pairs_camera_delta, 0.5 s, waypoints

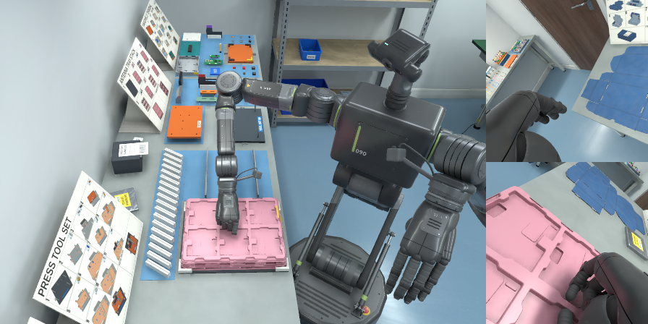R -35 227 1310, -1 75 66, 7 66 -75, 4, tips 18 33 106, 18 60 108, 6 45 62, -10 43 56, -22 42 51. L 293 191 709, -4 74 67, 53 -56 64, 96, tips 15 12 123, 21 -106 124, 4 -106 125, -13 -107 122, -28 -104 102. Base. Camera 1095, 4 -74 -67

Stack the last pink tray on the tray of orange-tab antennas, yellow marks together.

R: position x=-1 y=+12 z=+11 grip=-4 thumb thumb_x=+0 thumb_y=+4 thumb_z=-2 index index_x=+1 index_y=-5 index_z=-3 middle middle_x=+0 middle_y=+0 middle_z=+0 ring ring_x=+0 ring_y=+0 ring_z=+0 little little_x=+0 little_y=+0 little_z=+0 | L: position x=+0 y=+0 z=+0 | base forward=+0 left=+0 turn_left=+0.0
